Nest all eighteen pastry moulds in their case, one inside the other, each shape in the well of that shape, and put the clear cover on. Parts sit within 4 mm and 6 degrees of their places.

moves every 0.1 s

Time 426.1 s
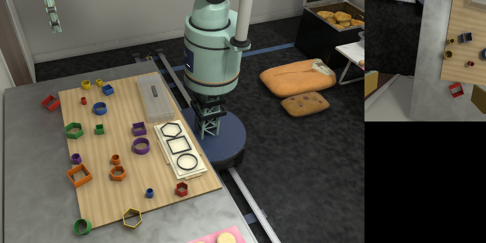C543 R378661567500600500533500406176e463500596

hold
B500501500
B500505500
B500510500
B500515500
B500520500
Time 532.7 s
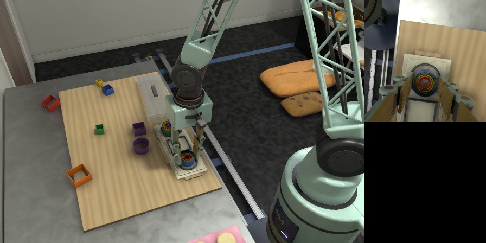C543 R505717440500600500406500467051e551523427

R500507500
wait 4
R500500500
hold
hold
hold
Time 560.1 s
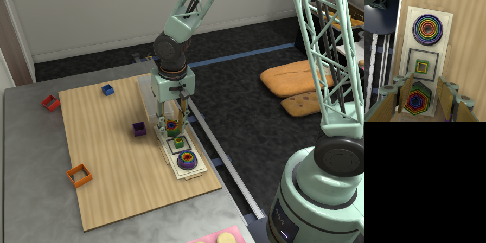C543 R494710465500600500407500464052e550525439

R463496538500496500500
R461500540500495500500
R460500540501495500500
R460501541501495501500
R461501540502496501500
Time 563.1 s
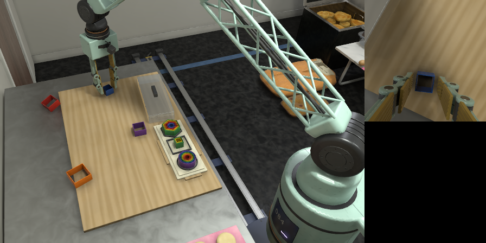C543 R424720542500600500421500438052e506573484

R500504500
hold
hold
R500500500500500500476
R500500500
hold
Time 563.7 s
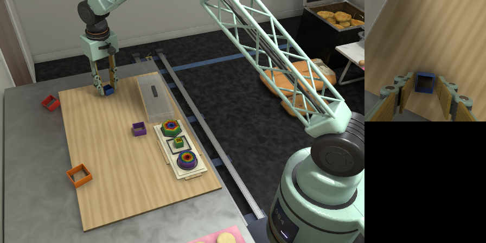C543 R424721542500600500421500438043e506574484

hold
hold
hold
hold
R500500500500500500490
hold
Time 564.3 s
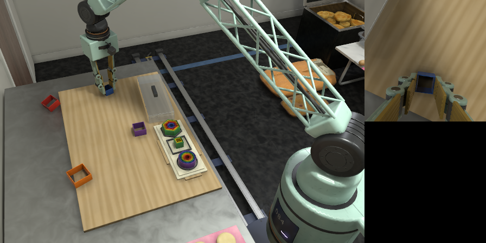C543 R424721542500600500421500438035e506574484

hold
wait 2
R500491500
R502481498
R510470489500502500500
R520469479500504499500
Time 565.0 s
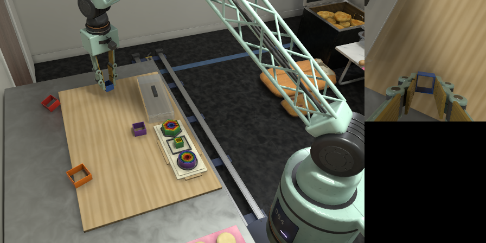C543 R426713539499600500420499440035e509569482

R530475469500505499500
R536485463500504499500
R539495461499504499500
R540497461498505498500
R540500461498505498500
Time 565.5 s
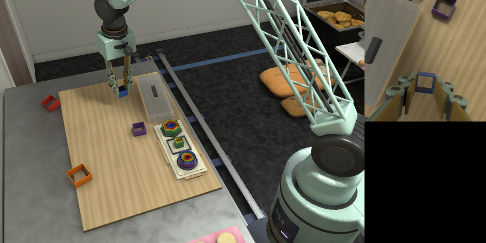C543 R443707521498600502416499446035e523550469

R539500459498504497500
R539500459499504498500
R539500460498505498500
R540500461498505498500
R539500460498505498500
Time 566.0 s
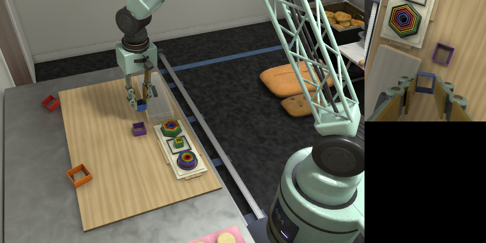C543 R465707497498600502411499454035e535537456

R539500460498504498500
R539500460498504498500
R539500460498505498500
R539500460499505498500
R539500461499504498500
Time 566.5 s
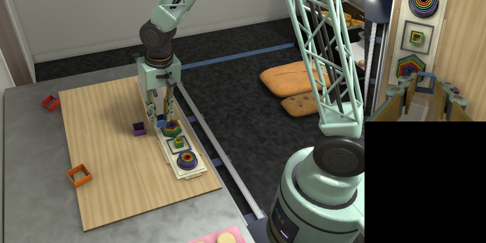C543 R484707475498600502408499462035e546528444

R538501462498504498500
R533502467498504498500
R527503472498503499500
R518504482498502499500
R510505490
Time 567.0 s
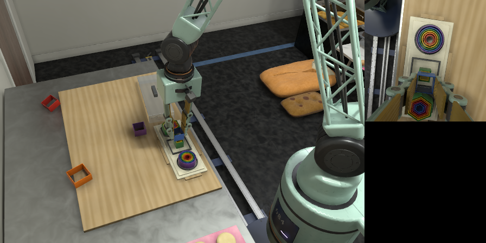C543 R498708461498600502406499466035e555522435

R503504496
hold
hold
R500500500
hold
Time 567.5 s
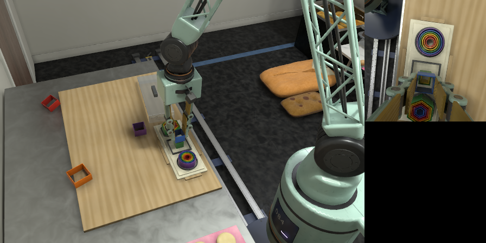C543 R499709460500600500406500467035e554523436

R500503500
R500506500
R500511500
R500514500
R500515500
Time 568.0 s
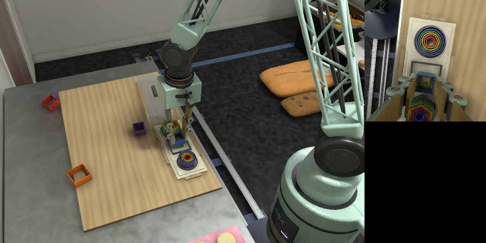C543 R499714460500600500406500467035e550525437

R501513499
R500510500
R500507500
R500503500
hold
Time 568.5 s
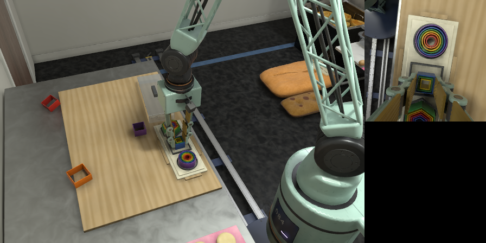C543 R499717460500600500406500467035e546527439

hold
R500500500
hold
hold
hold
R500500500500500500511
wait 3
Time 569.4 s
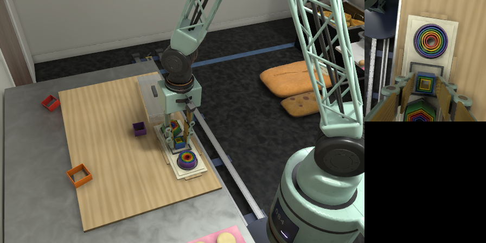C543 R499717460500600500406500467046e546527439

R500497500
R500489500
R494483503500501500514
R479480511
R464485520500502499500
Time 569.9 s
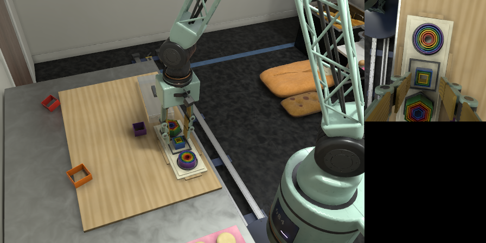C543 R495711462499600501405499467060e550525437

R455491525500502499500
R450498526500502500500
R450501526500502500500
R453502525500503501500
R460503522
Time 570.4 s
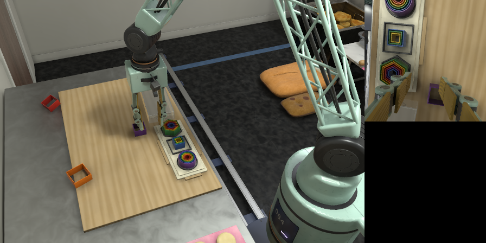C543 R471709476502600499404501471060e537532445

R469504517501501502500
R479505511
R489505506
R496502502501501502500
R499501501
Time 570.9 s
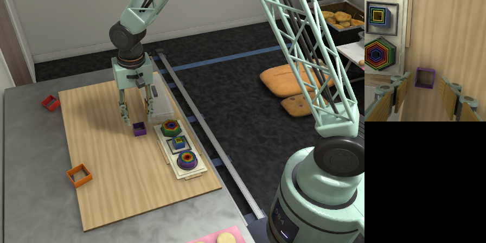C543 R462711481501600499404501473060e531537449

R501500500501500501500
hold
hold
R499506500
R499513500
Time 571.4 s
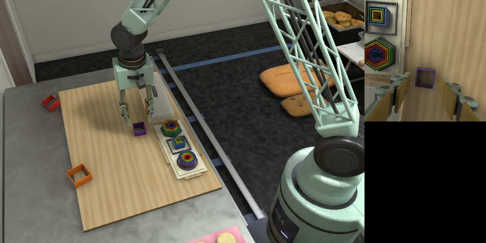C543 R462711481500600500404500473060e531537449

R500520500
R501521500
R500517501
R500511500
R500505500
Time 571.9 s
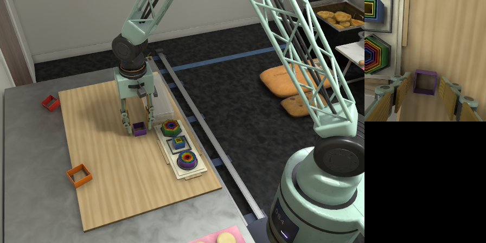C543 R462721481500600500404500473060e525541451

hold
hold
R500500500500500500476
hold
hold
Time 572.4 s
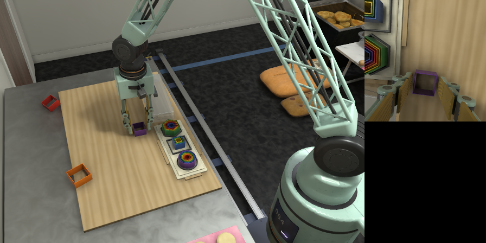C543 R462721481500600500404500473048e525541451

hold
hold
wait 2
R500500500500500500490
hold
hold
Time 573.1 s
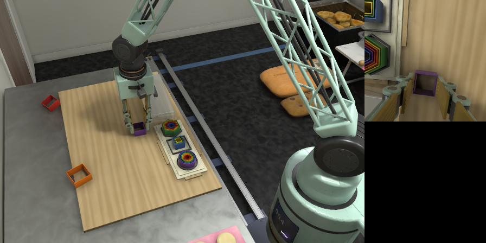C543 R462721481500600500404500473043e525541451

hold
hold
R500492500
R501483500
R504470498
R510465495500499500500
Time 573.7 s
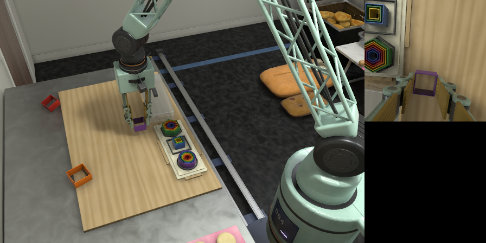C543 R462714481500600501404500473043e530538449

R524471487
R538486479500498499500
R545496476499498499500
R546498475499498499500
R545500476499498498500
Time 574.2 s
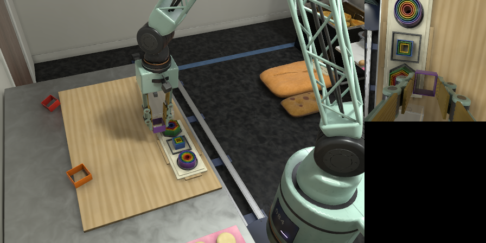C543 R480706471498600501405498469043e546527440

R543502477499498498500
R537503480
R529504484499499498500
R519506489
R511506494
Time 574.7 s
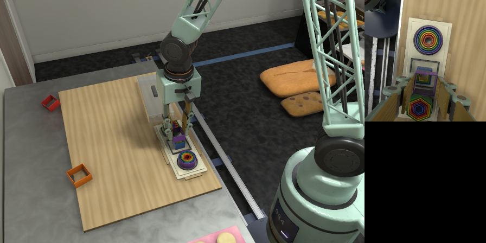C543 R498708460499600501406499467043e555522435

hold
R501501500
hold
hold
R500503500
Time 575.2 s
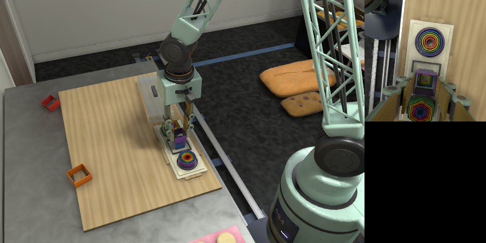C543 R499709460500600500406500467043e554523435

R501506499
R501511499
R500513500
R499515501
R500514500
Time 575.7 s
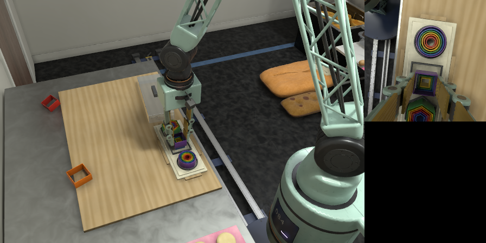C543 R499715460500600500406500467043e549525438

R500511500
R501506500
R501503500
R500501500
hold
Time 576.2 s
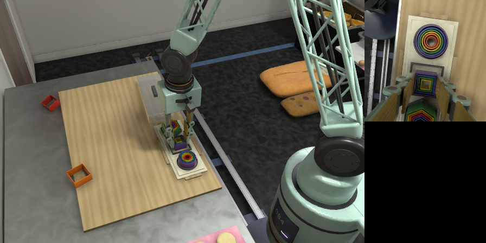C543 R499717460500600500406500467043e546527439

hold
R500501500500499500511
hold
hold
hold
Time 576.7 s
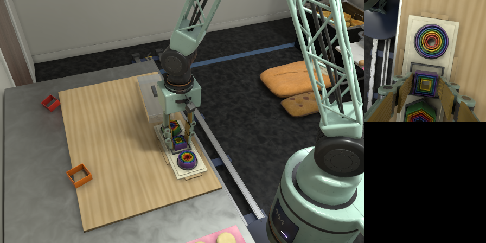C543 R499718460500600500406501466054e546527439

R500495500
R500487500
R491481503500499500514
R475480510501497499500
R459486516501495498500
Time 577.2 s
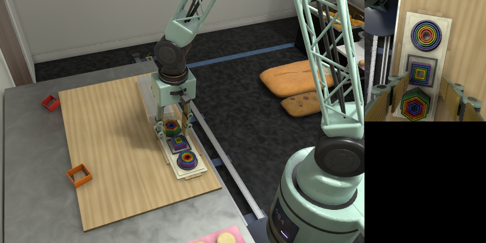C543 R492710463501600501407501464068e550525437

R452492519501495498500
R449498521502495498500
R448500521502494498500
R447501521503494499500
R447501521503494500500
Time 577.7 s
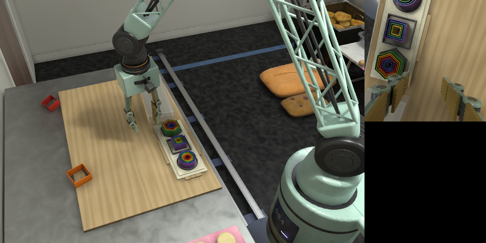C543 R466709474506600504411507455068e534533442

R448501521503494500500
R448501521503494500500
R448501521503494500500
R448501521503494500500
R448501521503494500500
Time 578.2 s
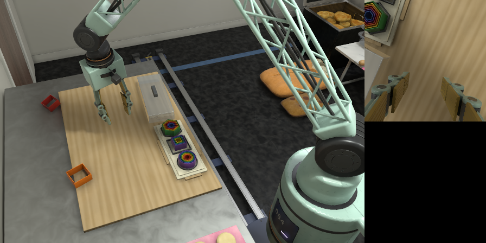C543 R440709486509599507417511446068e517546447

R447501521503494500500
R447501521503494501500
R448501521503494501500
R449501521503494500500
R448502521503494500500
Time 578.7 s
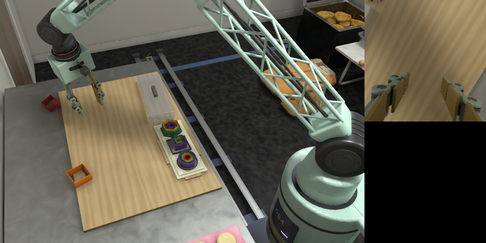C543 R414709498512599511423516438068e500562453

R447502521503494500500
R448501521504494500500
R448502521504494500500
R448502521503494501500
R449502520503494501500
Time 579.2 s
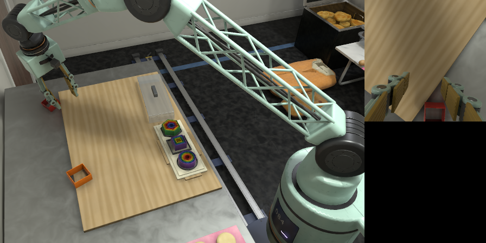C543 R387708510513598515431520431068e483585458

R453503519503495501500
R457504517503495500500
R462506516503495500500
R467508513503496501500
R478509509503497501500
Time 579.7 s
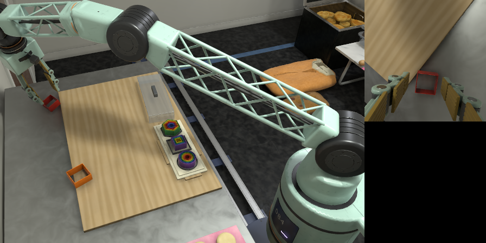C543 R368710518514597518436523426068e468616462

R487509505
R494506502
hold
hold
hold
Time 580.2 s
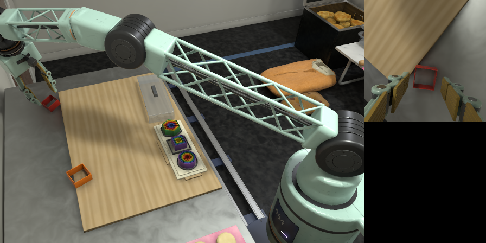C543 R366712519513597520437524426068e466623463

R500506501501500500500
R501513502502500500500
R502520504502500500500
R503520505502500500500
R502517504
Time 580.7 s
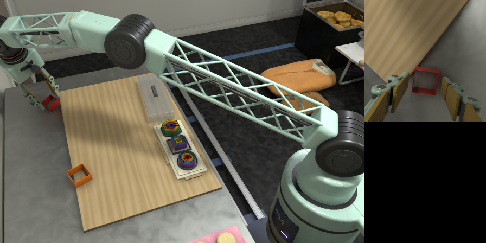C543 R367720521514596522437526427068e466623462

R501511502
R501504501
hold
hold
R499500500501500500476
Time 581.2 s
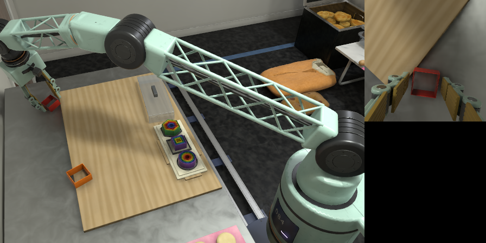C543 R367722521514596523437526427068e466623463

hold
R500500500500500500500
hold
R500500500
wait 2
R500500500500500500490
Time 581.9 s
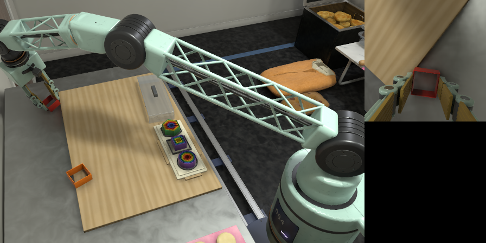C543 R367722521514596523437526427051e466623462

hold
hold
hold
hold
R500491500
R502481499
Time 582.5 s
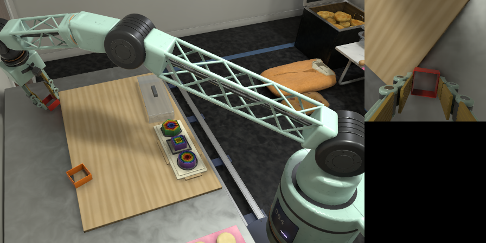C543 R367720521514596523437526427051e466623462

R511468495499502501500
R521464491498504502500
R531470487498505502500
R538482484497505501500
R543493482497505500500
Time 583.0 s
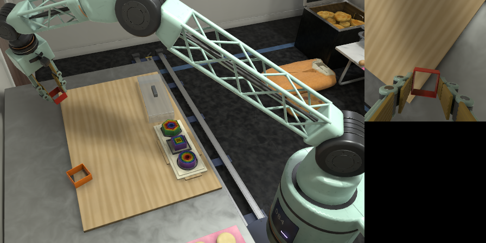C543 R381707515511597521431523431051e477596459

R548495480496505501500
R551497478496506501500
R552498478496506501500
R551498478496506500500
R551499479496506499500
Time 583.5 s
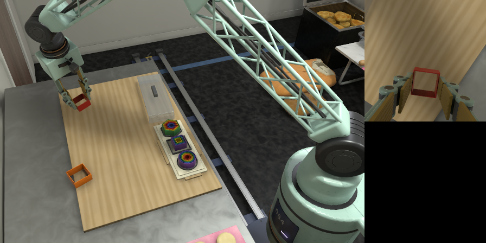C543 R407706502508598517424517437051e495567453

R551499478496506499500
R551500478496507500500
R551499478496506500500
R551499478496506500500
R551499478496506499500
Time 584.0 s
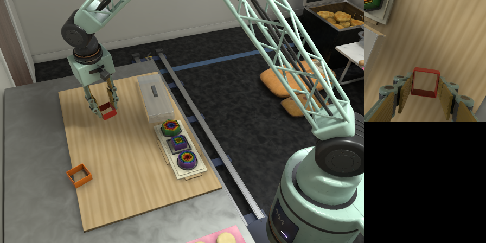C543 R434706490506599512417511445051e513549448

R551500479496506500500
R550500479496506500500
R551499479496506500500
R551499478497506500500
R551500479497506499500
